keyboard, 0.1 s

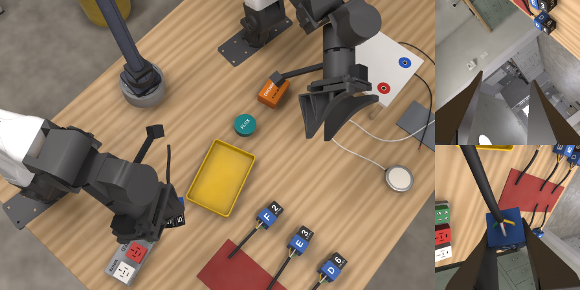R -71 780 177, 50 81 -31, 85 -53 -2, 32. L 197 754 313, -2 27 -96, 75 64 17, 54. Camera 1724, 1 93 36, 100 -1 0

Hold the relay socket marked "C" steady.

R> r8 w11 i1 q4 l4 x10 L> a13 r8 s4 k2 e3 j3
